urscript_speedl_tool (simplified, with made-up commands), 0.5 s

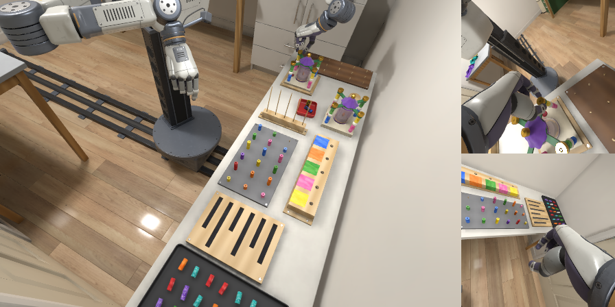R -101 507 589, 0 100 0, 38 0 -92, 17, tips 15 24 125, 15 69 126, 6 43 74, -10 40 66, -22 39 60. L 325 600 985, 0 100 -1, 85 -1 -53, 7, tips 17 -32 124, 16 -62 125, 7 -45 63, -10 -43 56, -22 -42 51. Base. Camera 1517, 3 81 58, 100 -4 0

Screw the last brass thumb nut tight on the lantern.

right: speedl(in_tool([0.000, 0.000, 0.000, 0.00, 0.00, 0.00]), a=5)
right: rq_move(208)
right: set_thumb([0.000, 0.000, 0.000])
right: set_index([0.000, 0.000, 0.000])
right: set_middle([0.000, 0.000, 0.000])
right: set_ring([0.000, 0.000, 0.000])
right: set_little([0.000, 0.000, 0.000])
left: speedl(in_tool([0.001, -0.001, 0.000, -0.01, -0.01, 0.61]), a=5)
left: rq_move(255)
left: set_thumb([-0.002, 0.000, 0.001])
left: set_index([0.000, 0.000, 0.000])
left: set_middle([0.000, 0.000, 0.000])
left: set_ring([0.000, -0.002, 0.000])
left: set_little([0.000, 0.000, 0.000])
set_base([0.000, 0.000, 0.000])
